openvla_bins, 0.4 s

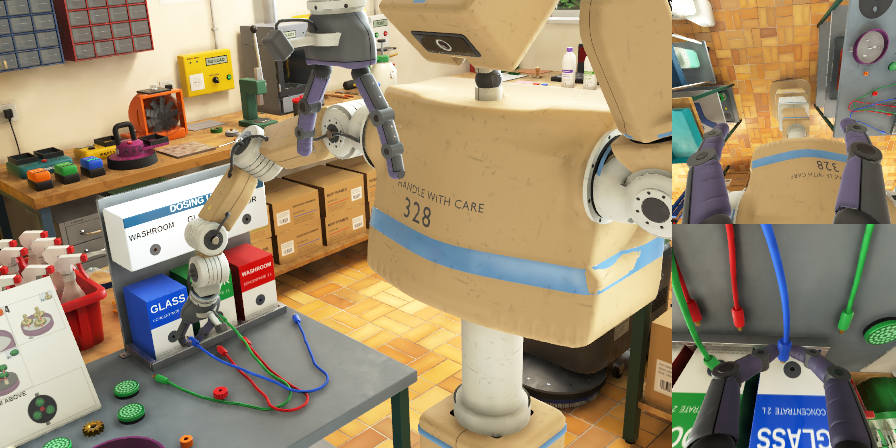R -323 263 1621, -26 72 64, -74 28 -61, 9, tips 0 -13 145, 0 13 146. L 12 -75 764, 7 93 35, -65 -22 73, 126, tips 0 75 146, 0 -74 147. Base. Camera 1660, -7 -93 -35

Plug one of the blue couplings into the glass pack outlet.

113 129 131 128 130 128 0 128 128 128 128 128 128 128 128 128 128 128 128 255 128 128 128 128 128 128 128 128 128
